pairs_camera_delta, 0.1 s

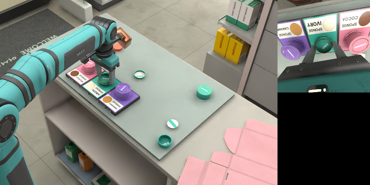R -130 -61 1396, -2 70 72, -77 -47 44, 57. Base. Camera 1014, 2 -70 -72

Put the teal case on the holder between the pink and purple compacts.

position x=+0 y=+3 z=+4 rotation rx=+0.1 ry=+0.0 rz=+0.0 grip=-5 | base forward=+0 left=+0 turn_left=+0.0
